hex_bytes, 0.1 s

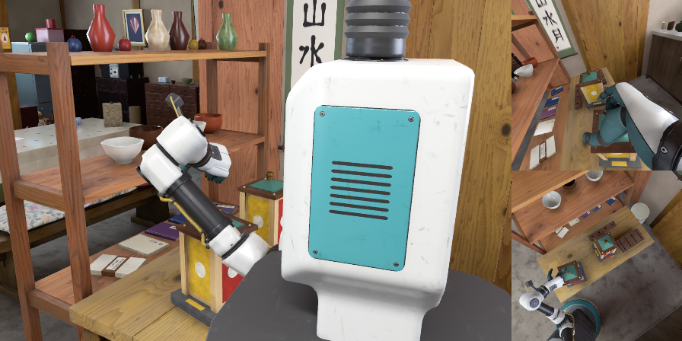R -124 290 1011, -40 64 66, 85 0 52, 48, tips 15 4 124, 15 89 125, 6 44 73, -10 40 64, -21 39 59. Base. Camera 640, 0 27 96, 100 -1 0

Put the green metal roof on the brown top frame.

8517B17DC7A480C848812800800800800800800800800800800800800800800800800800800
